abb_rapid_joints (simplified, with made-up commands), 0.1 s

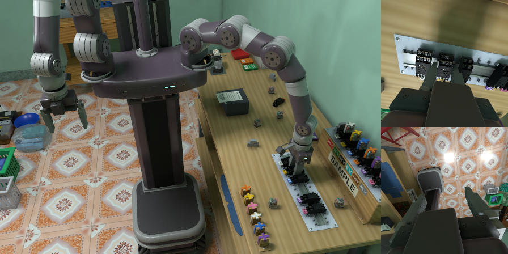R joints 20 -6 32 121 0 33 -20, 306 -278 324, 0 0 -100, 0 -100 0, 94. L joints 46 72 17 68 0 23 44, 373 513 29, 0 0 -100, 100 0 0, 34. Torso joints 848. Base. Camera 1158 10 985, -75 10 -65, 15 99 -3
T_ROB_R: MoveAbsJ [20.2,-5.6,31.7,121.2,-0.1,32.7,-20.1], v10, fine, tool0;
T_ROB_R: g_MoveTo 94.0;
T_ROB_L: MoveAbsJ [46.0,71.9,17.3,67.6,-0.2,23.0,44.5], v10, fine, tool0;
T_ROB_L: g_MoveTo 34.2;
Set_torso [848.5];
Set_base [0.0,0.0,0.0];

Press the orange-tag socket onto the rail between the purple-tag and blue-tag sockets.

T_ROB_R: MoveAbsJ [20.2,-5.5,31.7,121.2,-0.1,32.7,-20.1], v10, fine, tool0;
T_ROB_L: MoveAbsJ [46.1,71.2,17.4,68.1,-0.2,23.1,44.4], v30, fine, tool0;
Set_base [-0.1,0.0,0.0];
